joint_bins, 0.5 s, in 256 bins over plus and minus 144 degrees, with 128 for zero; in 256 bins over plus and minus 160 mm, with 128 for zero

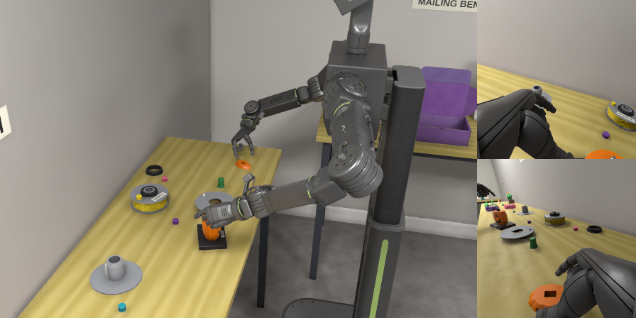R joints 20 49 -37 68 115 -63 -42, 436 -268 44, -39 54 -74, 81 58 0, 36, tips 13 6 105, 13 73 106, 5 37 62, -8 34 55, -18 33 50. L joints -65 77 22 120 -33 -15 165, 407 354 161, 43 -63 -64, -83 -56 0, 50, tips 13 3 105, 13 -82 105, 5 -37 62, -8 -34 55, -18 -32 50. Torso joints 867. Base. Camera 74 1581 1000, 18 -87 -46, -98 -21 2

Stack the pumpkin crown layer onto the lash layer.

128 126 128 125 127 128 126 124 128 128 128 128 128 128 128 128 128 128 128 128 128 128 128 128 128 128 128 128 128 128 160 128 128 128 128 128 128 128 128 128 128 128 128 128 128 128 128 128 128 128
